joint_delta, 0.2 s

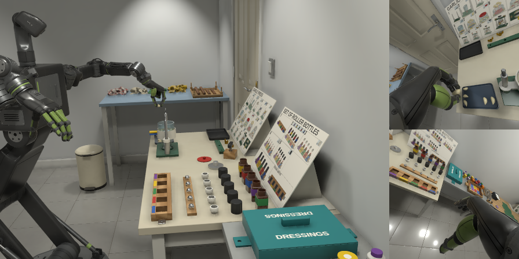R joints 120 99 -92 122 -94 82 -157, 363 -425 313, -1 0 -100, 100 0 -1, 96, tips 15 -12 123, 21 106 124, 4 106 125, -13 107 122, -28 104 102. L joints 59 92 -58 114 58 -75 68, 415 500 206, -1 -1 -100, -75 -66 1, 9, tips 15 -34 124, 24 -58 125, 6 -58 125, -10 -42 56, -22 -41 51. Torso joints 435. Base. Camera 965 -1310 597, -18 94 -28, 98 18 -3

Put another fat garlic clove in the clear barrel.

Rt500500500 L518494530494589566298491t501488496i499505498m500506497r500500500l501501501 B500500500
